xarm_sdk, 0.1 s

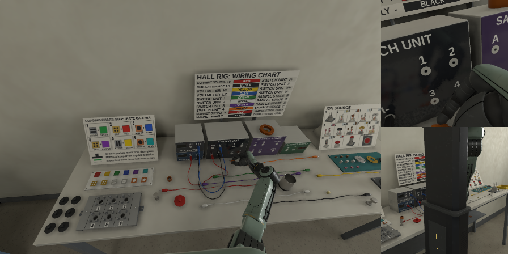R 348 638 46, -59 39 -71, 56 83 -1, 1, tips 21 39 149, 22 67 150, 8 53 80, -13 49 72. Base. Head 86 42. Camera 37 84 841, 5 74 -67, 100 -7 0
arm.set_servo_cartesian([348.2, 637.8, 46.2, -179.3, -44.7, 145.5])
arm.set_gripper_position(11)
arm.move_thumb(20.6, 39.1, 148.6)
arm.move_index(21.8, 66.5, 150.2)
arm.move_middle(8.1, 52.8, 79.6)
arm.move_ring(-13.3, 48.8, 71.7)
base.move(0.0, 0.0, 0.0)
head.move(85.9, 41.9)

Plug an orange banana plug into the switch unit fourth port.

arm.set_servo_cartesian([350.5, 629.1, 75.1, -179.3, -44.7, 138.5])
arm.set_gripper_position(0)
arm.move_thumb(20.6, 50.1, 145.6)
arm.move_index(22.8, 56.5, 147.2)
arm.move_middle(8.1, 52.7, 77.0)
arm.move_ring(-13.3, 49.8, 68.8)
base.move(-0.1, 0.0, 0.0)
